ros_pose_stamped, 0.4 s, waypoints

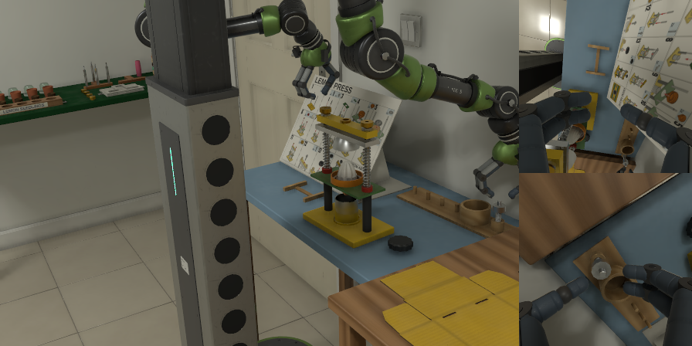R 512 -299 94, -18 8 -98, -89 42 20, 40, tips 0 -29 130, 12 28 130, -12 28 131. L 302 155 283, 0 0 -100, 99 13 0, 34, tips 0 27 130, 12 -25 131, -12 -25 131. Base. Camera -591 -1260 732, 41 83 -37, 88 -47 -7
right_pose: {position: {x: 0.5122, y: -0.2994, z: 0.0941}, orientation: {x: 0.533, y: -0.840, z: -0.085, w: 0.054}}
right_gripper: {position: 0.0400}
right_thumb: {thumb_x: 0.0000, thumb_y: -0.0289, thumb_z: 0.1296}
right_index: {index_x: 0.0115, index_y: 0.0282, index_z: 0.1305}
right_middle: {middle_x: -0.0115, middle_y: 0.0281, middle_z: 0.1310}
left_pose: {position: {x: 0.3022, y: 0.1547, z: 0.2826}, orientation: {x: -0.660, y: -0.751, z: -0.002, w: 0.001}}
left_gripper: {position: 0.0343}
left_thumb: {thumb_x: 0.0000, thumb_y: 0.0265, thumb_z: 0.1296}
left_index: {index_x: 0.0115, index_y: -0.0247, index_z: 0.1307}
left_middle: {middle_x: -0.0115, middle_y: -0.0250, middle_z: 0.1305}
base: {forward: 0.0000, left: 0.0000, turn_left: 0.000}

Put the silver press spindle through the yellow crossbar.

right_pose: {position: {x: 0.5141, y: -0.2993, z: 0.0552}, orientation: {x: 0.533, y: -0.840, z: -0.085, w: 0.054}}
right_gripper: {position: 0.0402}
right_thumb: {thumb_x: 0.0000, thumb_y: -0.0294, thumb_z: 0.1296}
right_index: {index_x: 0.0115, index_y: 0.0285, index_z: 0.1309}
right_middle: {middle_x: -0.0115, middle_y: 0.0287, middle_z: 0.1302}
left_pose: {position: {x: 0.3024, y: 0.1546, z: 0.2825}, orientation: {x: -0.660, y: -0.751, z: -0.002, w: 0.001}}
left_gripper: {position: 0.0341}
left_thumb: {thumb_x: 0.0000, thumb_y: 0.0265, thumb_z: 0.1297}
left_index: {index_x: 0.0115, index_y: -0.0246, index_z: 0.1301}
left_middle: {middle_x: -0.0115, middle_y: -0.0248, middle_z: 0.1305}
base: {forward: -0.0001, left: 0.0000, turn_left: 0.000}
